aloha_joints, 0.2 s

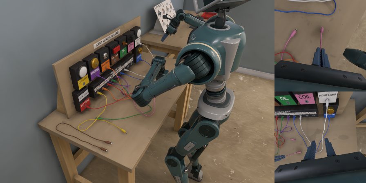R joints 10 65 6 122 68 -86 15, 440 -366 278, 50 12 -86, 24 -97 0, 28. L joints 47 14 -78 108 47 -82 9, 331 -76 94, 8 -31 -95, -97 -25 0, 3. Torso joints 458. Base. Camera -104 1018 882, 39 -71 -59, -88 -48 -1
[0.816, 0.243, -1.365, 1.883, 0.813, -1.439, 0.165, 0.03, 0.173, 1.135, 0.098, 2.136, 1.188, -1.505, 0.254, 0.26, 0.458, 0.000, 0.000, 0.000]

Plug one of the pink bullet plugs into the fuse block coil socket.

[0.777, 0.297, -1.384, 1.889, 0.782, -1.386, 0.141, 0.00, 0.173, 1.135, 0.098, 2.136, 1.188, -1.505, 0.254, 0.26, 0.458, 0.000, 0.000, 0.000]
